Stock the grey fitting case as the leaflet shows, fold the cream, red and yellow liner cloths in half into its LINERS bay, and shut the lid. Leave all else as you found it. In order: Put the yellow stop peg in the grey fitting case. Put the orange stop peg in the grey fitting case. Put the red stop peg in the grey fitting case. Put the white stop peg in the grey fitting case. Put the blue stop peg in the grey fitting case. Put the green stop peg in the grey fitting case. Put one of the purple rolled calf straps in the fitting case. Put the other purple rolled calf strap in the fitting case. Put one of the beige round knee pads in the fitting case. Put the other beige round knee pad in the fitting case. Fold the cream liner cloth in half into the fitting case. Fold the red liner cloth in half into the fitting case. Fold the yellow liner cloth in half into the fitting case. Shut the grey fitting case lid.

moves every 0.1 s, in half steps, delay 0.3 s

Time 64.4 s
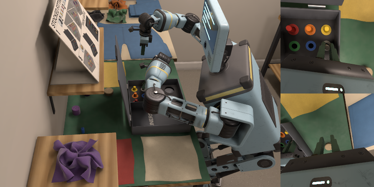C542 R510748614495600500504500600022e581712646 L511772563458591505511500599015e520724485

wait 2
L497502500
L497504500
L500506500
L500506500
L500506500
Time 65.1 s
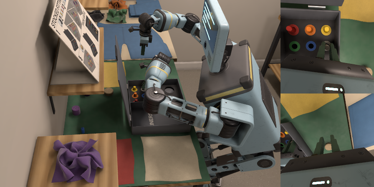C542 R510748614495600500504500600022e581712646 L510772563458591504511500599015e520724485

hold
hold
hold
L500504500
hold
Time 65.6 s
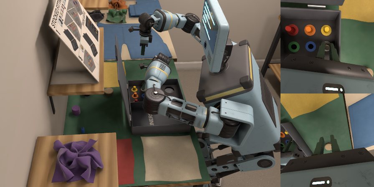C542 R510748614495600500504500600022e581712646 L510773563458590505511500599015e520725485

L497504500
L497502500
hold
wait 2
L500502500
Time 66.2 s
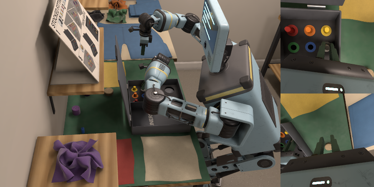C542 R510748614495600500504500600022e581712646 L510773563458591505511500599015e520725485

L500504500
L500508500
L500508500
L500506500
L500504500
hold
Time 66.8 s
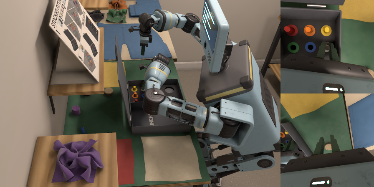C542 R510748614495600500504500600022e581712646 L510774563458591504511500599015e520726485

L500502500
hold
hold
hold
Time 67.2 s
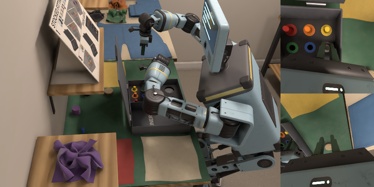C542 R510748614495600500504500600022e581712646 L510775563458591504511500599015e520726485

L500500500500498500510
L500500500500498500507
hold
hold
hold
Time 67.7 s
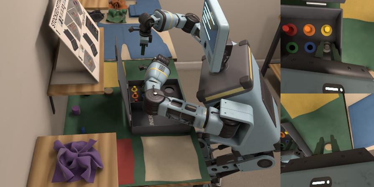C542 R510748614495600500504500600022e581712646 L510775563458591504510500599024e520726485

hold
hold
hold
L500478500
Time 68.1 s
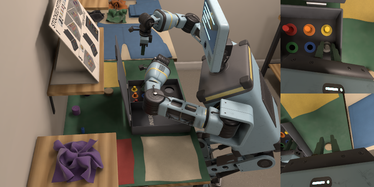C542 R510748614495600500504500600022e581712646 L510775563458591504510500599022e520726485

L500458500
L502454496
L501458489
L504460473
L506464461e492476462
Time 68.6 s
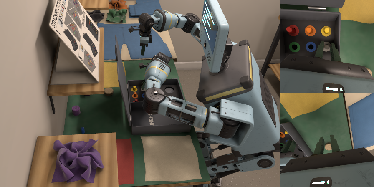C542 R510748614495600500504500600022e581712646 L510770563458591504511500599022e520724485

L506474454500502500500e490482454
L506488451500504500500e490492454
L505494449500504500500
L502496446500506500500
